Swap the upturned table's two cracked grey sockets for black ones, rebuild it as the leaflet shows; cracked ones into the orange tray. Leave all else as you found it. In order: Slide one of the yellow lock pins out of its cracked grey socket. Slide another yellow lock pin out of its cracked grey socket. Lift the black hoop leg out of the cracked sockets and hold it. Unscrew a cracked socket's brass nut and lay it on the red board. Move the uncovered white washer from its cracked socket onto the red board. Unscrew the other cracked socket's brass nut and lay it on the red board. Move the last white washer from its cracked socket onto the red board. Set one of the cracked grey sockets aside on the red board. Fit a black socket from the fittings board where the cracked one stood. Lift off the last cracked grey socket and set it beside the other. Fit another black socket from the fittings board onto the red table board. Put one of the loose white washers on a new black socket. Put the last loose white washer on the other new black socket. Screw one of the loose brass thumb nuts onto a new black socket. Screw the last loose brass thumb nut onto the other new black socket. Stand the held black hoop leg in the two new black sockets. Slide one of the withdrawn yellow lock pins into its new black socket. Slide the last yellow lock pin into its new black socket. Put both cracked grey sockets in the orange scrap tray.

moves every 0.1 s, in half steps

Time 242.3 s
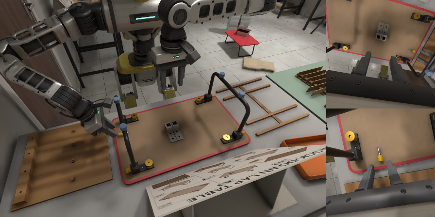C547 R451640348540591513533500406030e368575376 L505594359500600500406500466045e569541394

hold
R500500500
hold
R506506499
R513522499
R517532500
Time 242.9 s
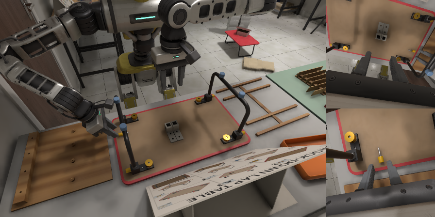C547 R452642349540591514533500406030e369576375 L505594359500600500406500466045e568541394

R516530502
R512522504
hold
hold
hold
